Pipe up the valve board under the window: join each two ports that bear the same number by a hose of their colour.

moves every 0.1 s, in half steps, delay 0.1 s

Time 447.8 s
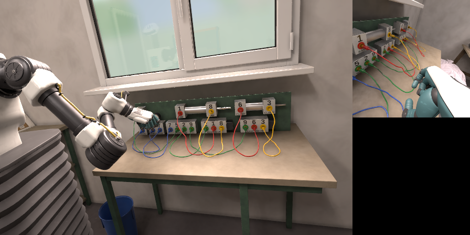C516 R457578484514593534598492480014t517526607i517568608m506543574r490541566l479539559e435559396

done
